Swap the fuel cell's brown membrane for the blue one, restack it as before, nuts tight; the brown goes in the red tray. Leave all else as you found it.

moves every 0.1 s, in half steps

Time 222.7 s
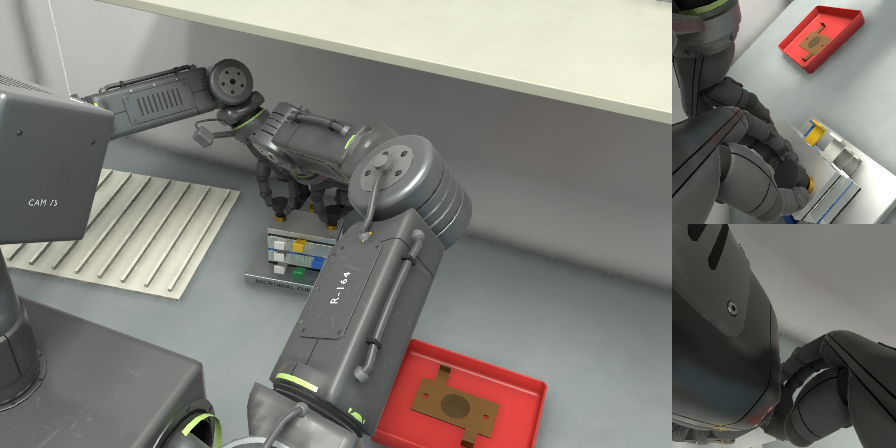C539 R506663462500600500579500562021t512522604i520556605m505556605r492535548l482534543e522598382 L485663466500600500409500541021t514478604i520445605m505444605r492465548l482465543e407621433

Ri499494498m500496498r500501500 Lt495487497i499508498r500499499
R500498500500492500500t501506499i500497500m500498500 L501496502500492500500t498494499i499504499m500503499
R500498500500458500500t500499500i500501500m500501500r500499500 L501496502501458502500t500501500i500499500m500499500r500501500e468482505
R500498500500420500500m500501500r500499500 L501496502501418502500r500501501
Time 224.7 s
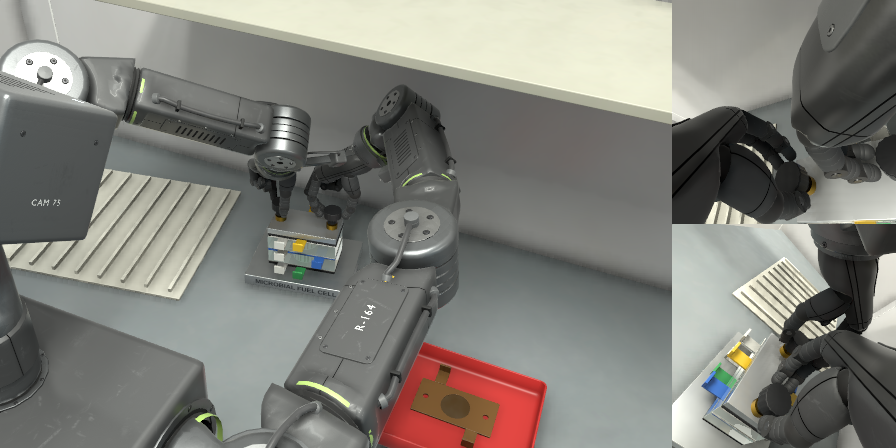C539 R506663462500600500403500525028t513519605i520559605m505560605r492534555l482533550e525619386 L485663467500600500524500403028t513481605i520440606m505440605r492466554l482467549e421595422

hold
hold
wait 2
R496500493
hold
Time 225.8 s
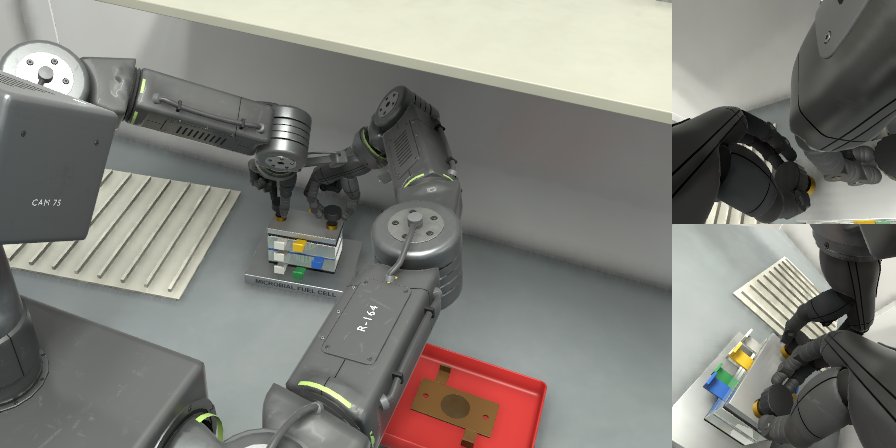C539 R506663462500600500403500526026t513520605i520558605m505558605r492533555l482533550e526619385 L485663467500600500523500403026t513480605i520442606m505441605r492466555l482467550e421595422

R499498498500580500500t500503500i500495500m500495500 L499500498500580500500t500499500i500506500m500505500e426512531
R498498497502610499500t500503499i499499499m500499499 L497498499500610500500i500507499m500506499
R497498495503622501500t501509498i499495499m500496499r500500499l500500499e558422441 L497498499500622500500t499494499i499503499m500503499
R497498495504626502500t502514496i498493498m500494497r500500497l500500498 L497498499499628498500t499487497i499505498m500504498r500500499l500500498
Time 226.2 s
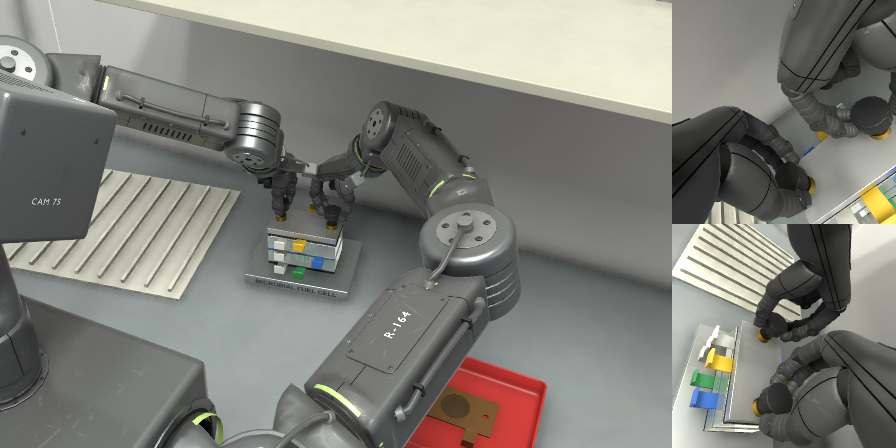C539 R506663462502600499430502572022t512521605i520556605m505556605r492533555l482533550e539611375 L486663467499600499470499404022t514480605i521446606m505445606r492466555l482467550e407597428

R495498496504626502500t502516496e465372479 L496498498499628498500t500481495i498506498m500506498r500500497l501500498
R497498495502624503500t503516496i499492498m499493498l501500498e432380498 L496498500501626497500t500481494i499508497m500507497
R498498497501624502500m499493498r500500498l501500498e424412512 L497498502501624497500l501499498
R499498498502624499500r500500498e437462523 L498498504501624497500r500500498
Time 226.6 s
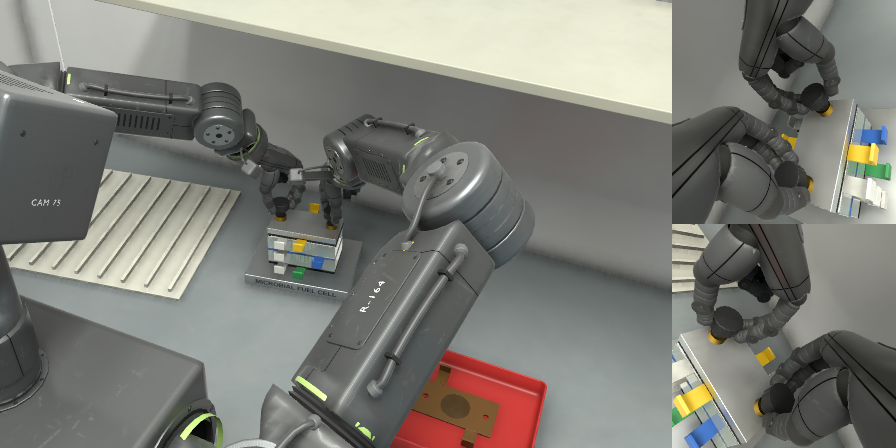C539 R506663462500600499495501600020t511523604i520556605m505557605r492533552l483533547e532592373 L485663466498600499414497449020t515478605i520446605m505444605r492466552l483467548e396606432

R499498498502626499500t505514496m500491497r500500498l500500498e455508535 L499496503500626496500t499483495r500500498l500500498
R500498500503628498500e461540545 L499498503500628496500t497483495i498508498r500500498l500500498
R500498500503626498500i498490497r499500498l500500498 L499498503500626496500
R499498498502592499500 L500498500499594494500r500500498l500500498e580536495
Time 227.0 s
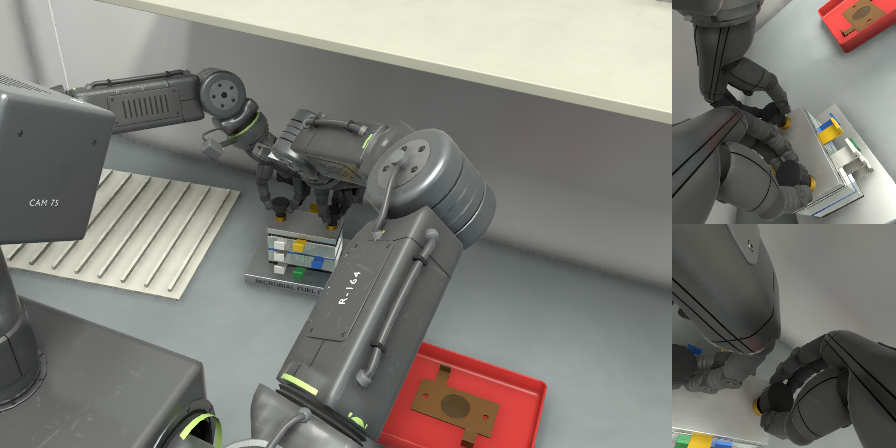C539 R506663462499600500563500578020t513523604i521556606m505556605r492533550l483533545e524594379 L485663467497600501402497518020t517478605i520445605m505445605r492466550l482467546e401619434

R497498499501552497500e469524527 L500498500
Lt494483495i499510497r499499498l500499498
Ri498491498m500493497r500501499l500501499 L501498502500506500500
hold
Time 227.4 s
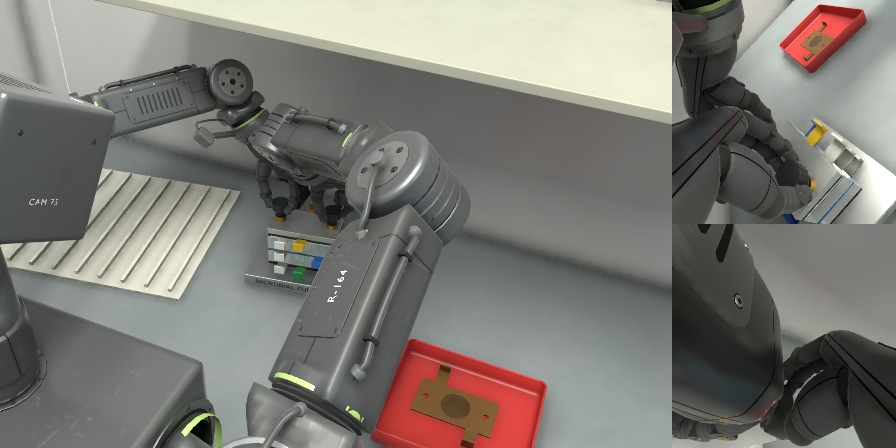C539 R506663462500600501578499562020t512523604i520556605m505555605r492533549l482533544e521597382 L485663467500600500408500540020t516478605i521445605m505445605r492465548l482466544e407621433

hold
Lt494483495i498509498r500499499l500499499
Rt502508498i499495498m500496498 Lt496490498i499505499m500503499
Rt500501500i500499500m500499500 Lt500499500i500501500m500501500r500501500l500501500
R499498498500482500500t500499500i500501500m500501500 L501498502500480500500t500501500i500499500m500499500r500501501l500501501
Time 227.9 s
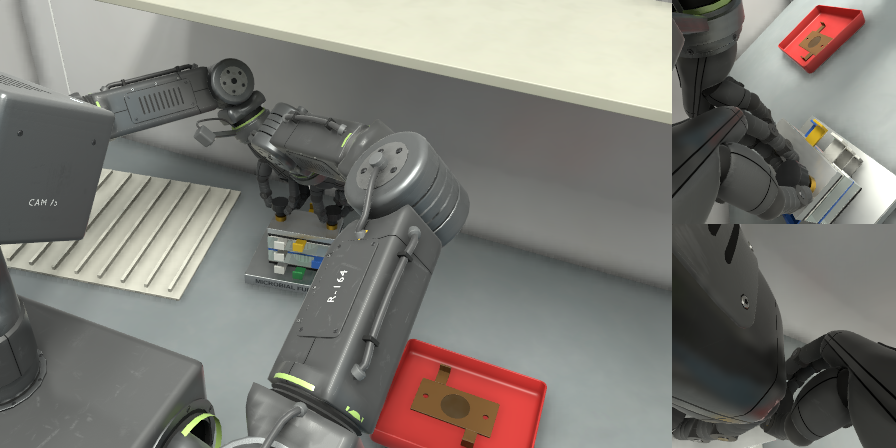C539 R506663462500600500579499562022t512522604i520557606m505556605r492534548l482534543e521597382 L485663467499600500409499541021t517479605i521445606m505444605r491465547l482465543e407621433

R499498498498442501500t500498500i500502500m500501500e552512477 L499498503500442500500t500501500i500498500m500498500
R499498498498406501500t500498500i500502500m500502500 L497498499501406502500t499502500i500498500m500497500e426456504
R500498496500384500500t500498500i500503500m500502500 L498498497502384499500t499502500i500498500m500497500
R501498495501376502500t500498500m500502500 L499498494501376497500t499503500i500498500
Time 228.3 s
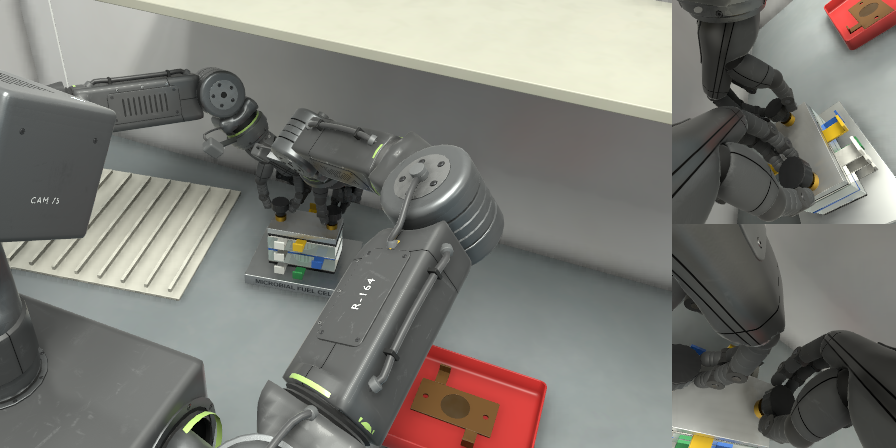C539 R505663462500600499545501589027t512519605i520559606m505558606r492534548l482534543e531598377 L485663468497600501400497497027t517481605i522442606m505442605r491466548l482466544e398615434

R501498495501374502500 L499498491500374496500t500501500
R503498498501372502500 L500496493500374496500t499500500m500499500r500500501l501500501e530396469
R504498500504372502500 L500496496501374497500t498499499i499500499r500500503l501501503
R504498500504372502500t500501500r500500501 L499496498502372499500t497499499e573440470
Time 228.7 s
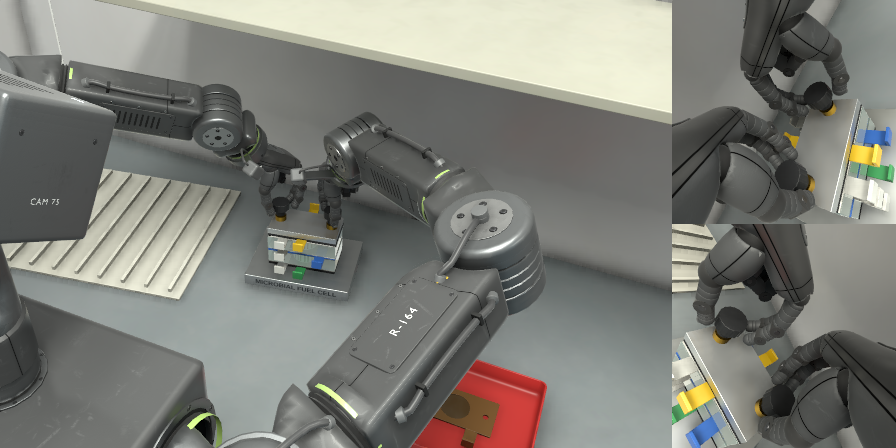C539 R505663462501600498473502596029t512518605i520560606m505560606r492534548l482534543e541608372 L485663467499600499427498432029t516482605i521440606m505441605r492466549l482466545e399598429

R502498499502374503500r500500502l500500501 L498496501502370499500e580478479
R499500498502374503500r500501504l500499504 L498496501503372498500t498500500i499500500r500499503l500500501e584510489
R497502499501374502500r500500504 L498498501502374499500l500500501e596516482
R496502498502390503500e392516576 L498498497502390499500l500500501
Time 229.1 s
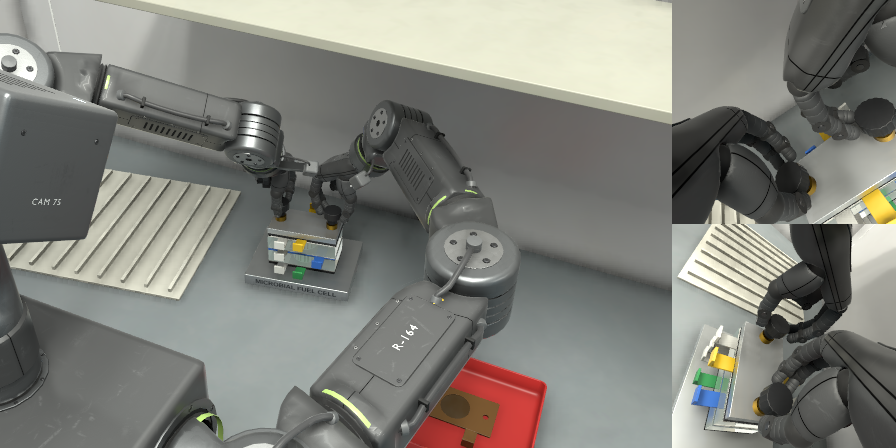C539 R506663462501600499416502554028t512519605i520560606m505560606r492534551l482533546e536620379 L485663467500600499492499400029t513482605i520441605m505440605r492465553l482467547e412596426

R495498496502426503500i500499500 L499498494501426502500t500499500r500500502l500500501
Rr500500502l500500501 L499498494l500500501
Rl500500501 Lt500498500l500500501
Rl500500501 Lt500499500r500501501l500500501
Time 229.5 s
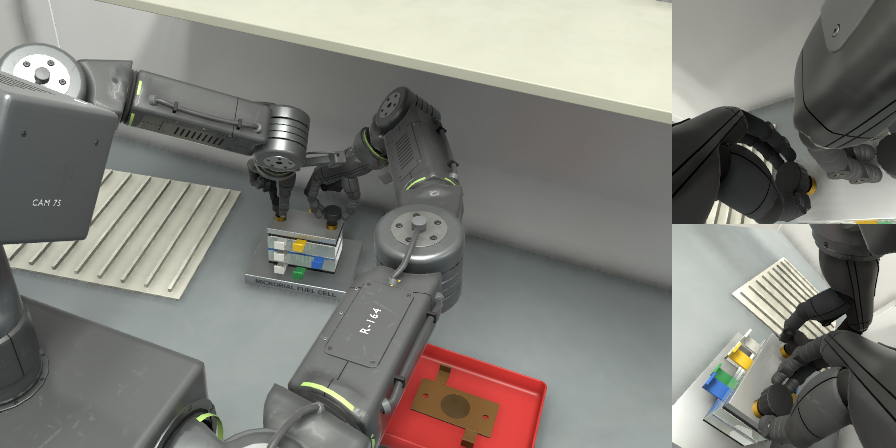C539 R506663462499600500403499525028t512519605i520559606m505560606r492534554l482533548e526620385 L485663467500600500523500403029t513482605i520441605m505440605r492465555l482467548e420596424

Rr500500502l500500501
Rt500502500i500496500m500497500l501500502 Lt500498500i500501500m500502500l501500501
Rt500505500i500493500m500494500 Lt500494500i500505500m500505500
R498500497499504498500t500505500i500493500 L499498498500504500500m500505500
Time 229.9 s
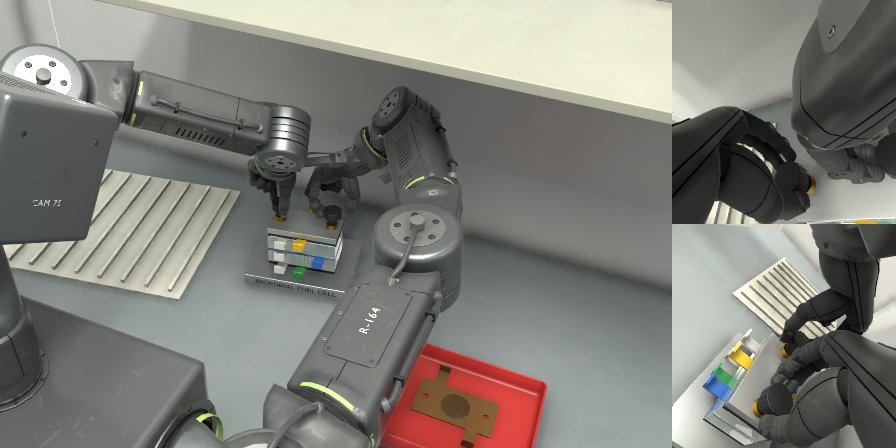C539 R506663462500600500403500525024t512520605i520557606m505558606r492534556l482533550e526620385 L485663467500600500524500403026t512480605i520442605m505442605r492466555l482467549e420597424

R498500497499532498500t500501500i500498500m500494500 L499498498500532500500t500499500i500505500m500505500
R498500497499570498500t501505499i499495499m500498499 L500500500500570500500t500497499i500501500m500502499
R500498496502602499500t501511497i499493498m500496498r500500498l500500498 L499500498499600498500t500491498i499503499m500503498r500500499
R500498496503618501500t502517495i498490497m500494497e571436436 L499500498499618498500t500484496i499505499m500505498r500500497l500500498
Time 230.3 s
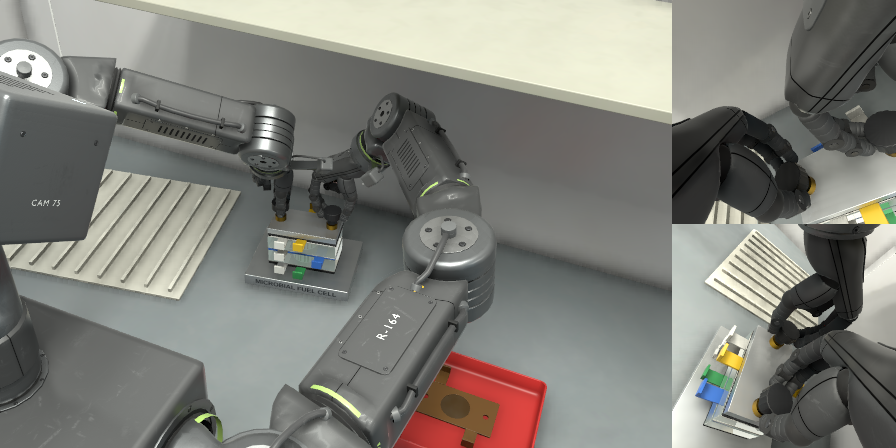C539 R506663462502600499416502554022t512521605i520555606m505556606r492534555l482533550e535617379 L485663467499600499493499400023t513480605i520445605m505444605r492466555l482467550e412596426

R498498497504624502500m500493497r500500497 L497498499499626498500t500482495i499506498m500507498
R496498498504626502500l501500498 L497498499501628497500m500507498
R498498497504626502500t503515496r500500498 L498498501501628497500i499507498r500500498l501500498
R498498497501626502500r500500498l501500498e446416506 L498498501501628497500r500500498
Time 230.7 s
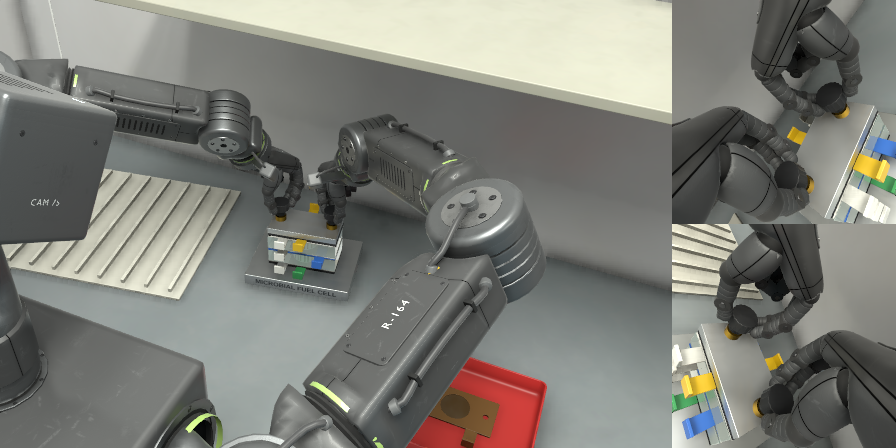C539 R506663462501600499473501596020t511522604i520555606m505555605r492534553l483533547e538600372 L485663466498600499428498431021t513478605i520445605m505444605r492466552l482467547e398602431

R500498496501628502500r500500498l500500498e452466521 L498498504501628497500r500500498l501500498
R499498498503628501500e451498535 L499498503501628497500
R499498498503630498500t505514496i499489497m500492497r500500498l500500498e445518545 L499498503500628496500r500500498l500500498
R500498500503628498500 L499498503498628497500
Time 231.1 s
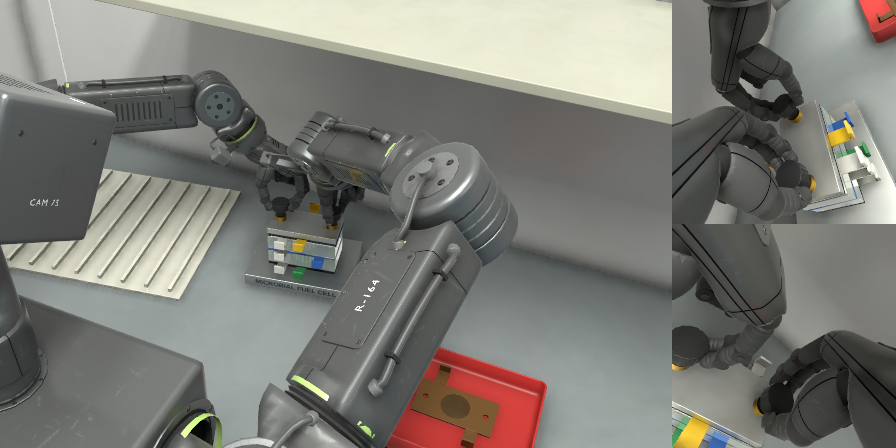C539 R506663462499600499544501590020t511523604i520556606m505556605r492534550l482533545e530596376 L485663467497600501400497497021t516479605i520445605m505445605r492466550l483467545e397616434

R499498498501600497500 L501498502497600495500t496483495r500500498
R497498499501560497500r500501498l500501499 L500498500497560495500
Lt493484495r500499498l500499499
hold
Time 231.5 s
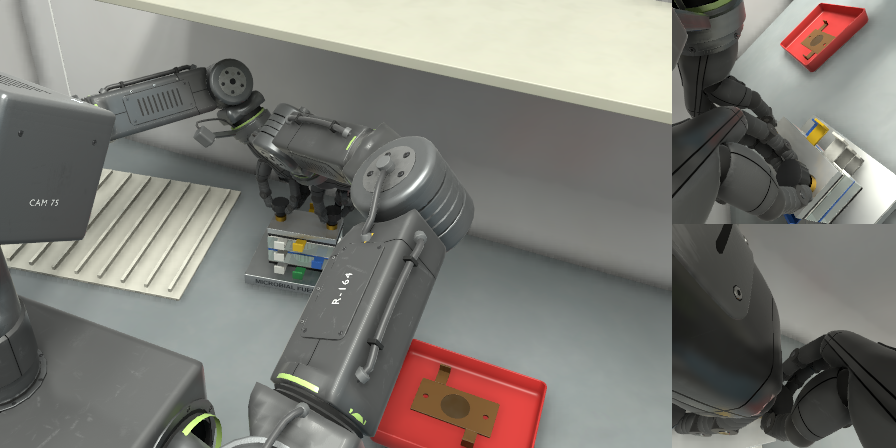C539 R506663462500600501578499563020t512522604i521554606m505555605r492534548l482534544e522598382 L485663467500600500408500540021t516478605i520444606m506445605r492466549l482467544e407622433

hold
Rr499501499l500501499
Rt503510498i498494498m500496498 Lt496490497i500505498m500504498r500499500
Rt501502500i500499500m500499500r501500500l500500501 Lt499498500i500501500m500501500r499500500
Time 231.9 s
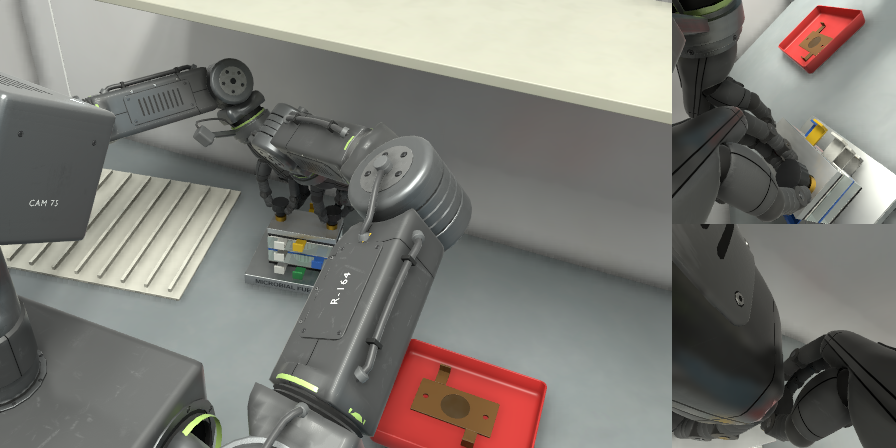C539 R506663462501600501579499562021t511522604i521555606m505555605r491535547l482535543e521598382 L485663467500600500409500541022t515478605i520444605m506444605r492465548l482466543e407622433

R499498498498488501500t500499500i500501500m500501500r501499501l500499501 L501498502500486500500t500501500i500499500m500499500r500501500e497490502
R499498498498450501500t500499500i500501500m500501500 L501498502501450502500t500501500i499498500m500499500r500501500
R498498497498412501500t500498500i500502500m500502500 L500498500501412502500t499502500i499498500m500498500
R498498497500388500500t501498500i500503500m500503500e581512456 L499498494500386500500t499502500i500498500m500497500e428444500
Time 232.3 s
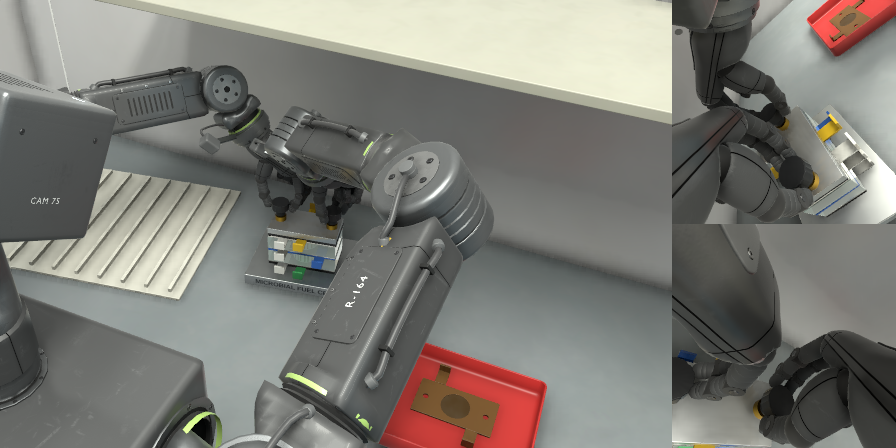C539 R505663462500600499556501583025t511519605i521557606m505558606r493534548l482534544e527598379 L485663468498600501401498510026t516481605i520441606m506443606r492466548l482466543e402619434

R499498494501376502500t500497500i500503500 L498498492501378497500
R500498496501374502500t500498500 L499498491500374496500t499501500i500499500m500498500r500500502l500500501e485402481
R502498496501372502500t500501500i500503500r499500502l500500501 L500498493500374496500t499500500
R503498498503372501500 L500498496501374497500t498499500r500499504l500501504
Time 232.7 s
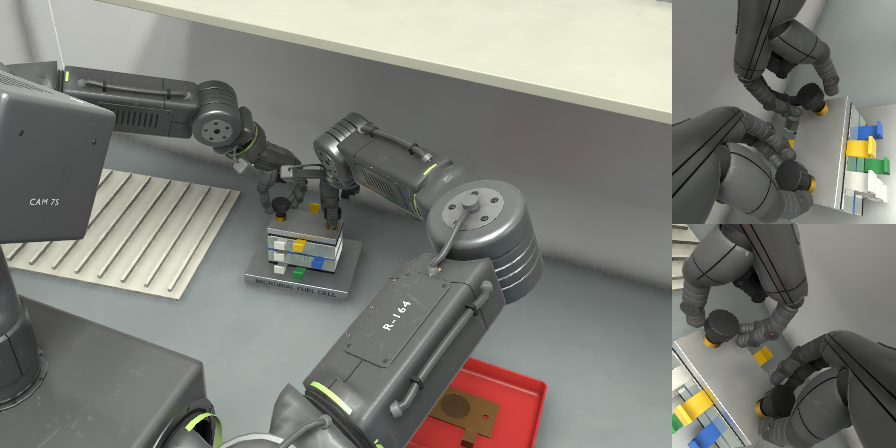C539 R505663462501600498486502599029t512518605i521560606m505560606r492534549l482534544e539604373 L485663467498600500419498441029t515482605i520440606m506440606r492466549l482466544e396604431

R504498500504372502500 L499496498501372497500r500500503
R503498501502372503500r500500502l500500501 L498496501502370499500r500501503
R502500499500374504500t501500500i499499500l501499503 L500496500502372499500r500501503e589488479
R498500497502380503500i499499499 L500496500503380501500t499500500l500500501
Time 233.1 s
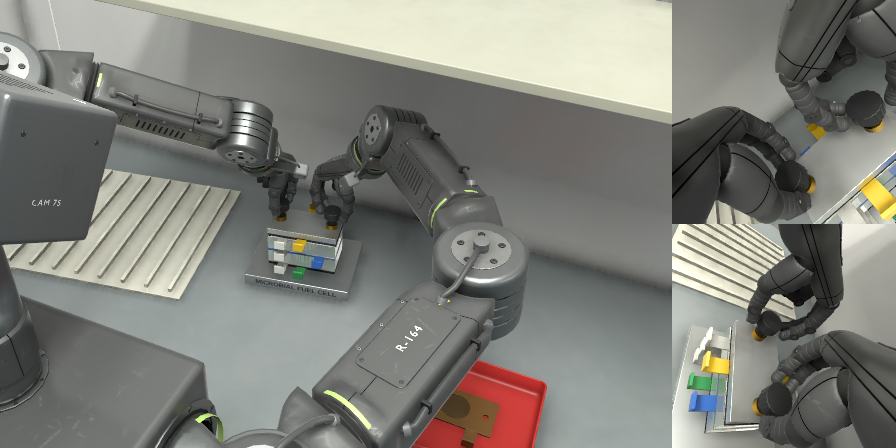C539 R506663462501600499424502565029t512519605i521561606m505560606r492534551l482533547e540618376 L485663467500600499479499402029t513481605i520440606m506440606r492467553l482467547e408595427

R495502496502390503500r500500502l501499503e400524571 L499498498503390501500l500500501e593508477
R495500496501418502500l500500502 L500498496503418501500r500500501l500500501
R495496496503452501500r500500502 L499498494500452500500t500498499r500499501l500500501
Rr500500502l500500501 Lt501498499l501500502
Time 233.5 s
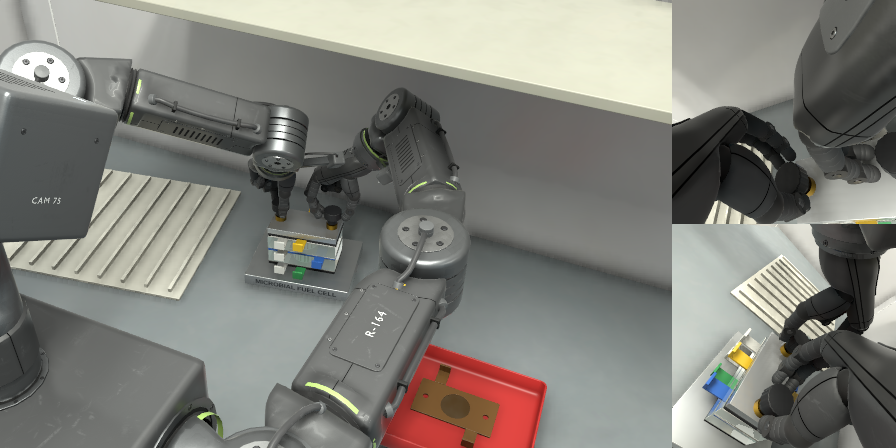C539 R506663462500600500403500526028t513519605i520560605m505560606r492534554l482533549e527621385 L485663467500600500522500402029t512482605i520440606m506440606r492466555l482467549e419596423

Rl500500501 Lt501498499
Rr500500502
hold
Rt500504500i500496500m500495500 Lt500497501i500505500m500505500
Rt500505500i500495500m500494500 Li500506500m500506500
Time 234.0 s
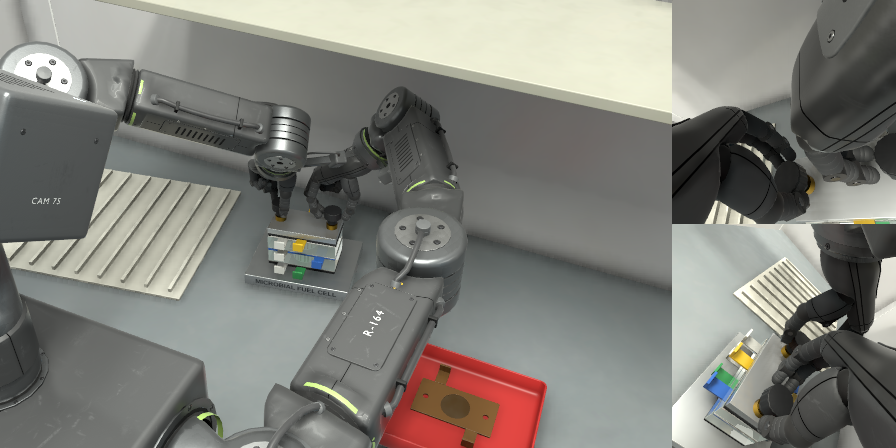C539 R506663462500600500403500525027t513519605i520559605m505559606r492534556l482533550e527621385 L485663467500600499523499403027t513480604i520441606m506441606r492466555l483467550e420596423

R499498498500514500500t500505500e510490494 L499498498500512500500t500499501i500506500m500506500
R499498498499550498500t500500499i500495500m500499499 L497500499500548500500t500501500i500506500m500501500
R499500498499588498500t500503499i500499500m500498499 L499500498500586500500t500493498i500503499m499503498e424510528
R498500497500612500500t500508498i499497499m500495498r500500499 L499500498500614500500t500486496i499504498m499505497r499500498l500500498
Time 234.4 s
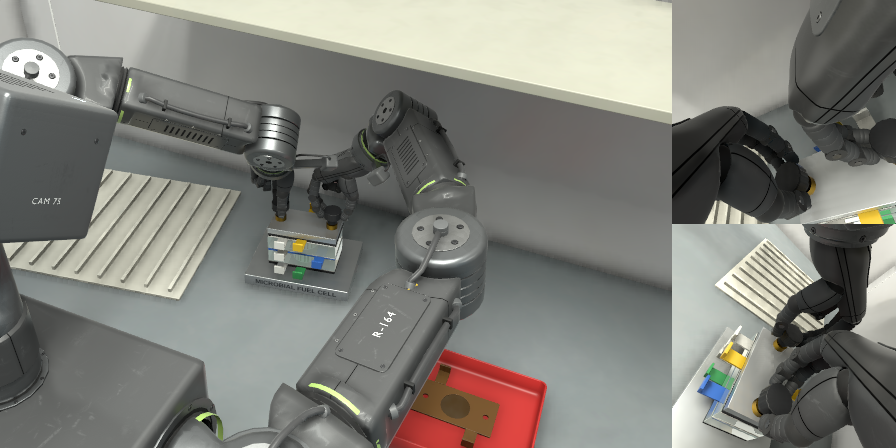C539 R506663462502600499411502546023t512520604i521556606m505556606r492534556l482533550e533618381 L485663467500600499501499400023t513481605i520446606m506444606r492466555l483467550e415596425

R497500495503624501500t501514497i498494498m500493498r500500497l500500498 L499498498500624500500t501481495i499506497m499508497
R497498495504626502500t502517496i498492498m500492497l501500498e517400458 L497498499501628497500t500483495i499507497r500500497
R497498495504626502500 L497498499501628497500i499508498l500500498
R498498497504626502500t503516496r500500498l501501498e451398498 L498498501501628497500r500500498
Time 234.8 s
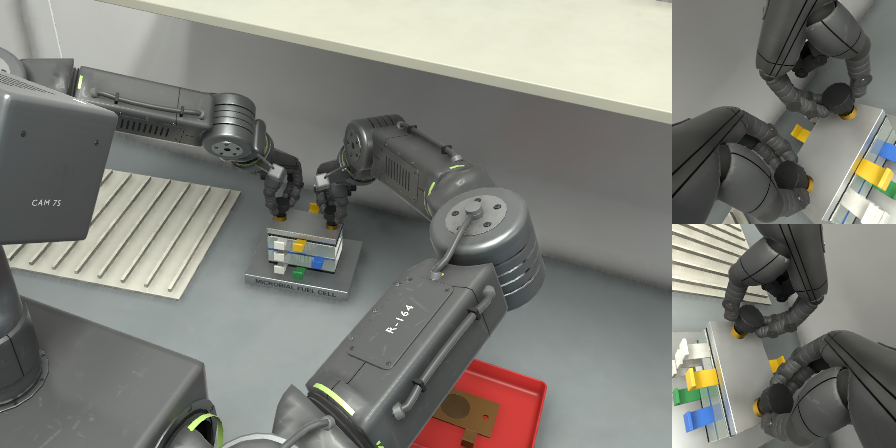C539 R506663462501600499464501593020t511522604i520556605m505555605r492534553l483533548e539603373 L485663466498600499435498424021t514478604i520445605m505445605r492466552l482467548e399601430

R498498497503626501500m500492497r500500498l500500498e448440514 L498496504501628497500r500500498l501500498
R499498498503628501500t504515496r500500498e451482528 L499496503501628497500
R497498499503628498500i499491497m500490497r500500498l500500498e448510542 L499496503500628496500t498484496r500500498l500500498
R498498501503630498500 L499498503500628496500
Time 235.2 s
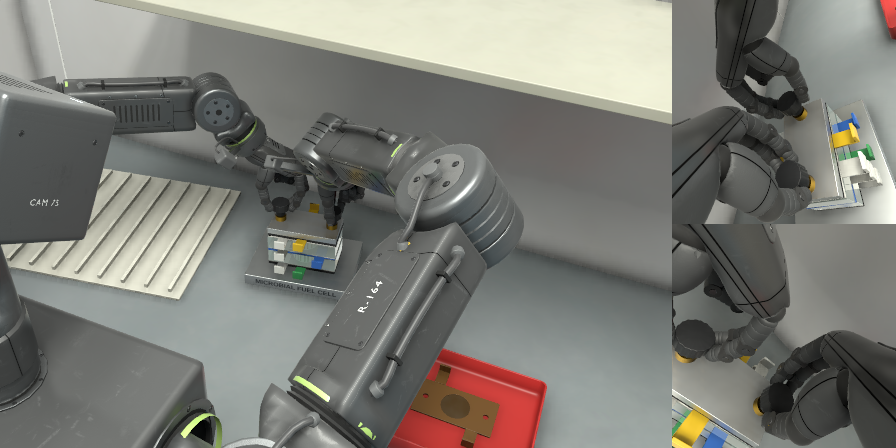C539 R506663462499600499536501593020t512523604i520556606m505556606r492534551l482533546e531596375 L485663467497600500401497488021t516479605i520445605m505446605r492466551l483467546e396614434

R497498499503618498500t504514496r500500498l500501498 L499498503497618495500e588548493
R497498499502580499500e448518537 L500498500497580495500t495483495m501505498r500499498l500499498
Ri498492498m499492497r500501498 L500498500498542497500
R497498499499514498500
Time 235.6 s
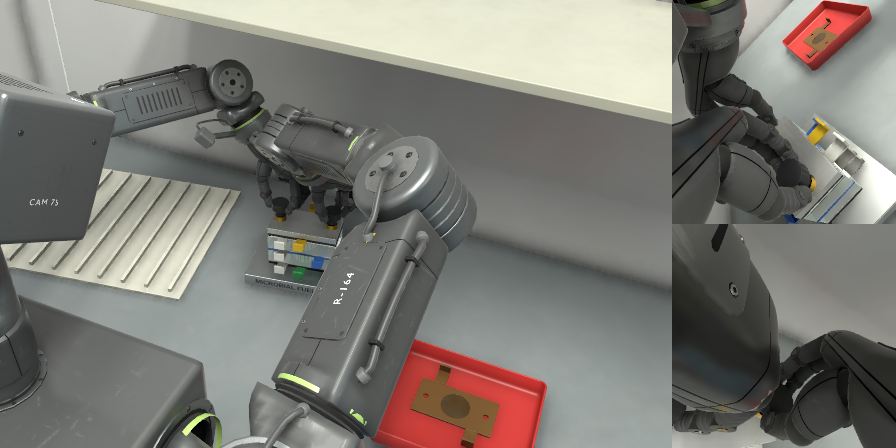C539 R506663462499600501578500563020t512522605i521555605m505555606r492534549l482534544e522598382 L485663467499600500408500539021t516478605i520444606m506445605r492465548l482466544e407620433

Lt494485495r500499499l500499499
Rr499501499l500501499
Rt503514496i499493498m500493497 Lt495486496
Rt501506499i499497499m500497499 Lt498494499i499504499m500503499
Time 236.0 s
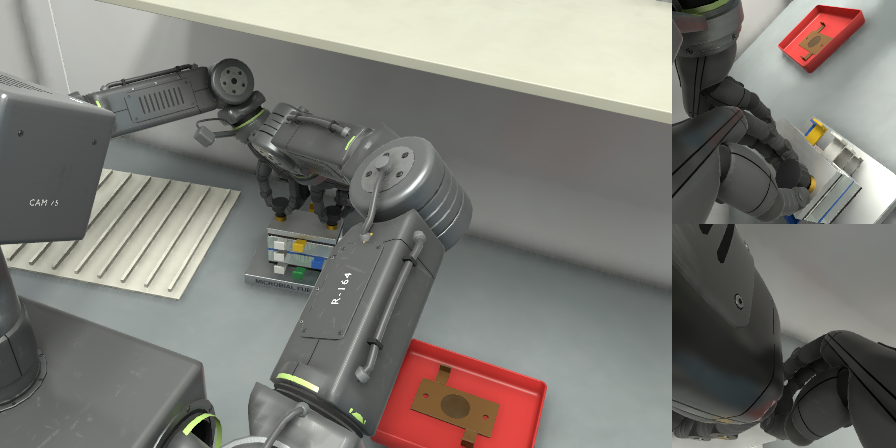C539 R506663462500600500579500562020t512522604i520556605m504555606r491535548l482535543e522598382 L485663467499600500409499541021t514478604i520444606m506445605r492465547l482465543e407620433

R497498499500498500500t500499500i500501500m500501500r501499501l500499501 L501498502500498500500t501500500i500499500m500499500r500501500l500501500
R499498498500470500500l500499501 L501498502500470500500t501501500
R499498498500430500500t500498500i500502500m500502500 L500498500501430502500t501501500i500498500m500498500
R499498498500398500500t501498500i500502500m500502500 L498498497500396500500t500502500i500498500m500497500
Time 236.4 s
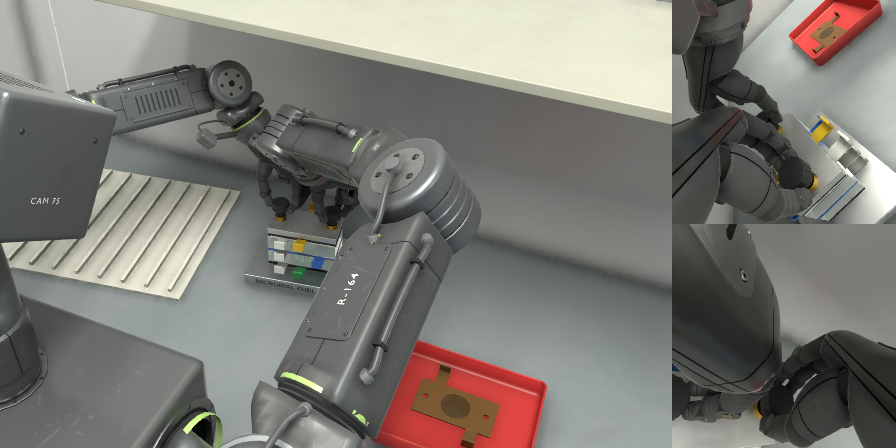C539 R505663462500600500568500573024t512520605i520557605m504557606r492534549l482534544e525598380 L485663468498600500403498526025t515480605i521442606m506444605r492466548l481466543e404619434

R500498496500380500500t500498500i500503500m500503500e582522455 L499496494502380499500t500503500i500497500m500497500
R501498495501374502500t500498500m500502500 L499496491501376497500e466410485
R502498496501372502500t500499500i500501500m500502500r500500501l500500501 L500496493500374496500t499500500m500498500r500500502l501500501e504394475
R503498498501372502500 L499498494500374496500t498499500i499500500r500501505l501501504
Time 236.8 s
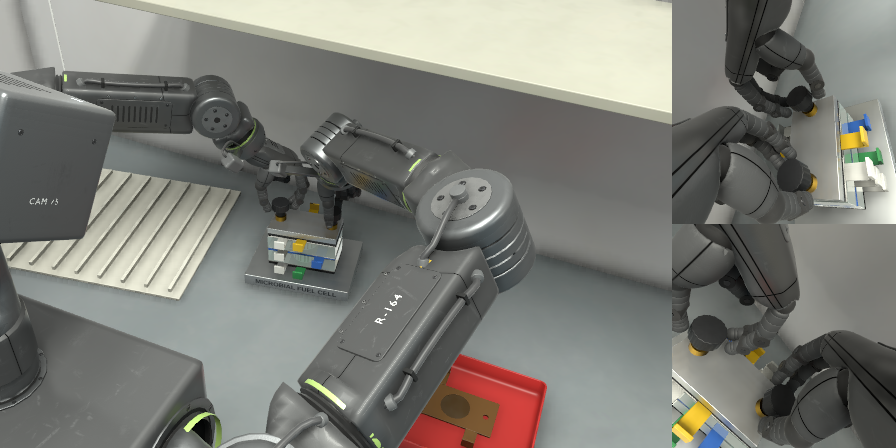C539 R505663462500600498504502600029t512518605i520560605m504560606r492534549l482534544e538603373 L485663467498600500410498457030t515482605i521439606m506441605r492466548l482466543e396606432

R503498501503374501500t500501500m501500499r499500502l500500502 L499498498501372497500m499500500r500500504
R503498501504374502500l500500503 L499498498502372499500r500500503
R502498499502372503500r499501504 L498496501502370499500r500500502
R501500497502380503500r500500503l500500502 L500496500503378498500i500501500r500501502l500500501
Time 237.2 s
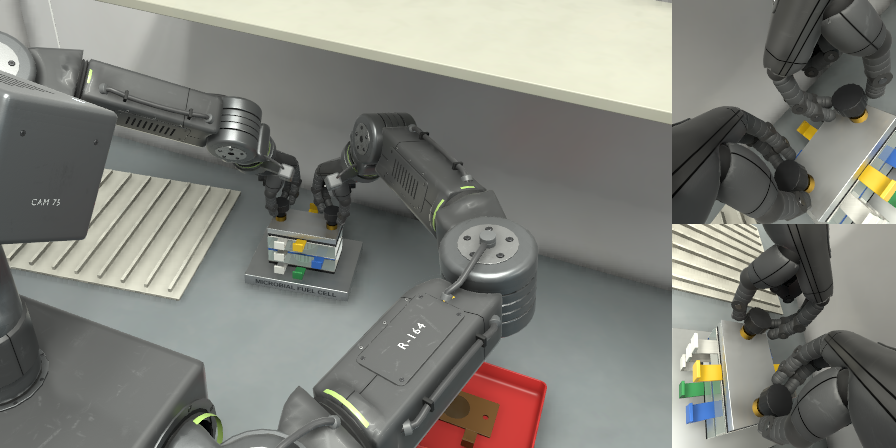C539 R506663462501600499437502577028t512519605i520560605m505560605r492534551l481534547e541617374 L485663467499600499462498408029t513481605i520440606m505441605r492466552l482467547e406594426

R498500497502390503500r500500503 L499496498503390501500r500500502l500500501
R495502496501404502500l500500501e403512568 L498496497503404501500l500500501
R495500496501432502500r500500502 L497498495501432502500r499500501l500500501
L500500496500462500500r499500501l500500501
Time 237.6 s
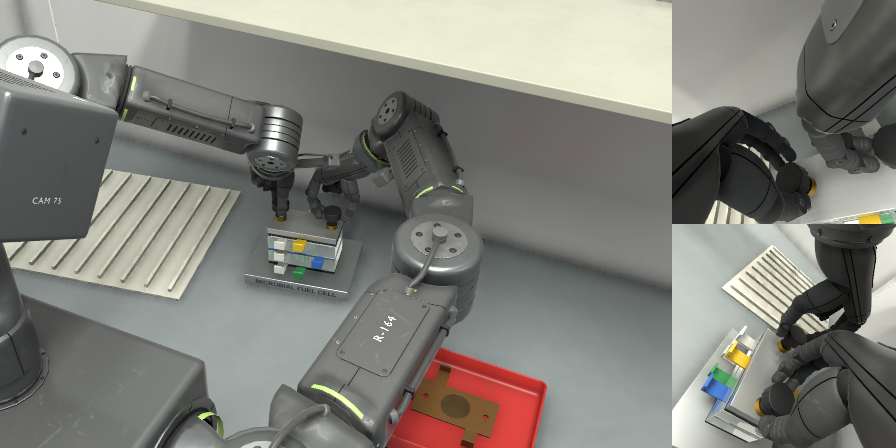C539 R506663462500600499405500531028t512519605i520560605m505560605r492534554l481534548e529621384 L485663467500600500517500401029t513482605i520440606m505441605r492466554l482467548e419594423

R498496497502486499500l501500501 L500500496t500498500l500500501
Rr500499501l501499502 Ll500500501
R498498497l501500501 Ll500500501
Rl500499501
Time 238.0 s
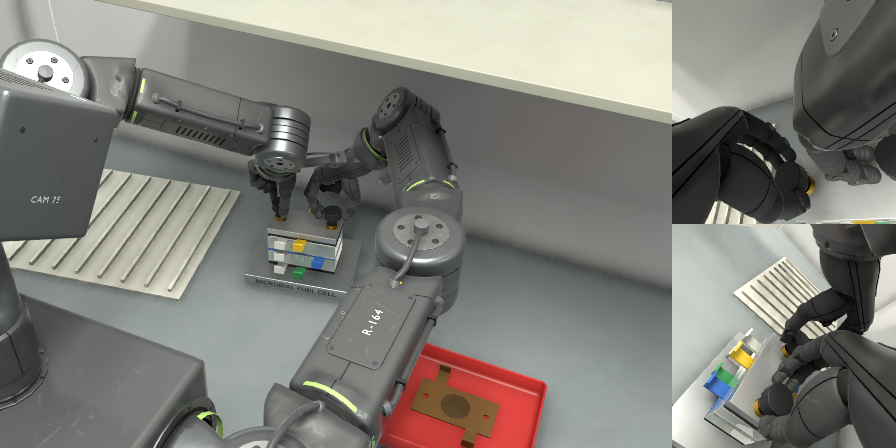C539 R506663462500600500403500525028t512519605i520560605m505560605r492534556l482533550e526621385 L485663467500600500524500403028t513481605i520440606m505441605r491466555l482467549e421595423

Rt500506500i500494500m500495500 Lt500494500i500507500m500505500r500500501
hold
R498498497500518500500t500503500i500494500e519488489 L499498498500518500500t500499500i500507500m500506500
R499498498500554500500t500503499i500498499m500500499 L497500499500554500500t500495499i500503499m500502499
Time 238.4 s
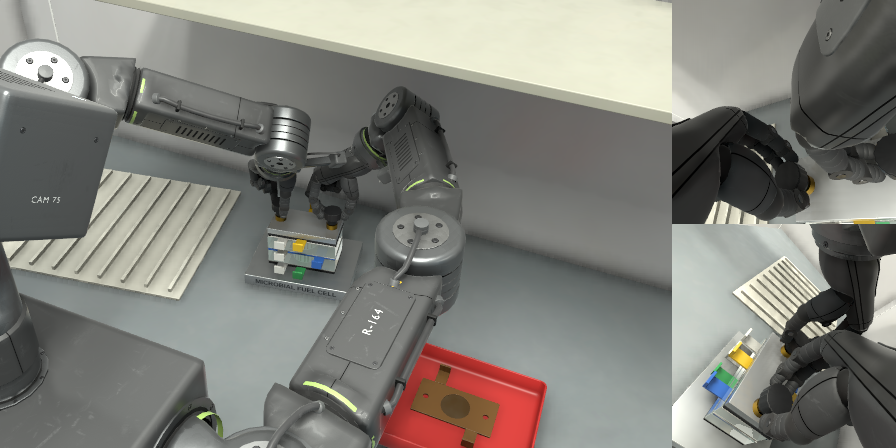C539 R506663462500600500404500527023t512521605i520556606m505556605r492533556l482533550e527620385 L485663467500600500522500402023t512480605i520445606m505444606r491466556l482467550e420595423

R500498496500590500500t501509498i499496499m500498499r500501499l501500499 L497500499500590500500t501489497i499506498m500504498r500500499e420516533
R500498496500614500500t502515496i498494498m500496498r500500497l501500498 L499498498500614500500t501482495i499507497m500505497r500500497l501500498
R497498495503624501500t502517495i498492498m500493498 L499498498500624500500t501481494i499509497m500506497
R496498498504626502500t502515496i498491498l501500498 L497498499499628498500
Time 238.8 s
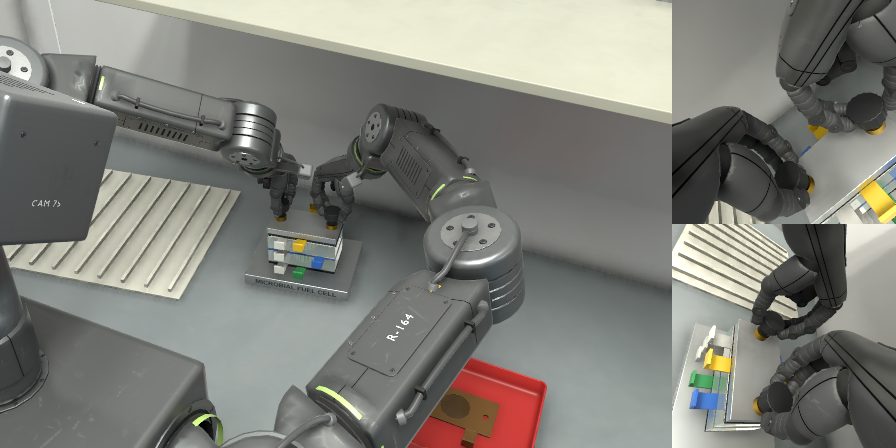C539 R506663462502600499435502576021t512523604i520557606m505556605r492534554l482533549e539612375 L485663467499600499465499406021t513479605i520445606m505445605r491466554l482467548e406597428

R496498498504626502500r500500498l500500498 L498498501499628498500t500483495m500506498r500500498l501500498e425552527
R496498498502626503500r500500498e445400501 L498498501501628497500r500500498
R498498497501628502500r500500498l500500498e445442518 L499498503501628497500
R499498498503628501500e451486531 L499498503500628496500r500500498l500500498
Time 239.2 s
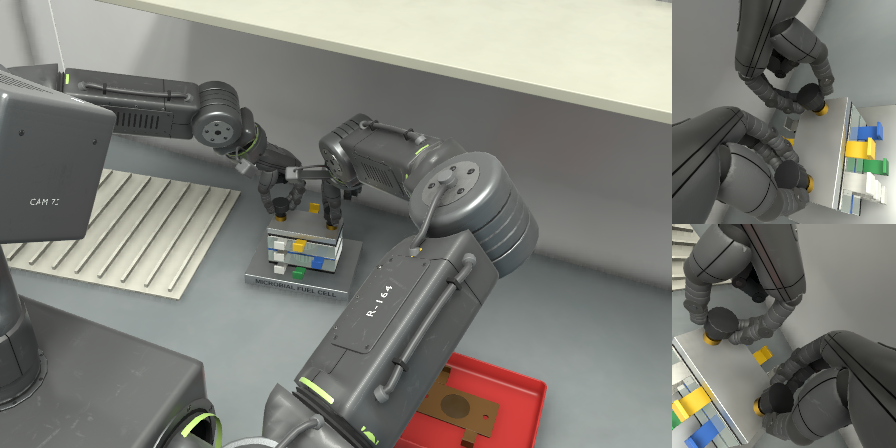C539 R506663462500600498501502600020t510523604i520556606m505556605r492533552l482533547e534595373 L485663467497600499411497455021t514478605i521446606m505445605r491467552l483467546e395607432

R498498501503630498500t505514496i499491497r500500498l500501498e446512543 L499496503500628496500
R498498501503630498500 L501498502500628496500
R498498501503614498500 L500498500498614497500t497483495r500499498l500499498e589552495
R497498499502576499500t504515496r500501498l500501498 L500498500498576497500
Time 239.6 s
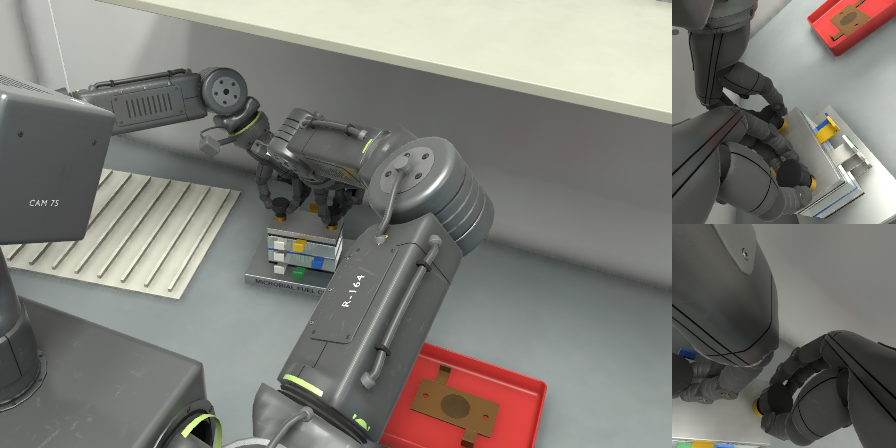C539 R506663462499600500567500574020t511522605i521555605m505555605r492533550l482534545e524596380 L485663467498600501403498525020t516478605i521445606m505446605r492467550l482467545e403620434

L500498500498538497500
hold
Lt495484495r500499499l500499499
Rt505516496r500501499
